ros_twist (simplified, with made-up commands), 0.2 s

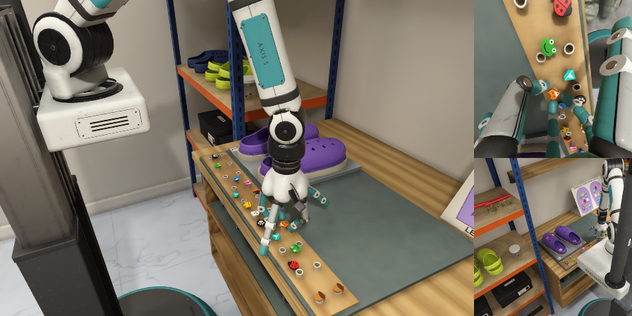R 404 -269 34, 0 0 -100, -32 95 0, 27, tips 0 -22 147, 113 -37 129, 13 17 146, -13 18 146, -112 -37 129. Base. Camera 84 -767 541, 34 80 -49, 91 -41 -5

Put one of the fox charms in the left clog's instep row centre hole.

twist: {linear: {x: 0.007, y: 0.008, z: -0.004}, angular: {x: 0.00, y: 0.00, z: 0.00}}
gripper: {position: 0.027}
thumb: {thumb_x: 0.000, thumb_y: 0.000, thumb_z: 0.000}
index: {index_x: 0.000, index_y: 0.000, index_z: 0.000}
middle: {middle_x: 0.000, middle_y: 0.000, middle_z: 0.000}
ring: {ring_x: 0.000, ring_y: 0.000, ring_z: 0.000}
little: {little_x: 0.000, little_y: 0.000, little_z: 0.000}
cmd_vel: {linear: {x: 0.000, y: 0.000}, angular: {z: 0.00}}
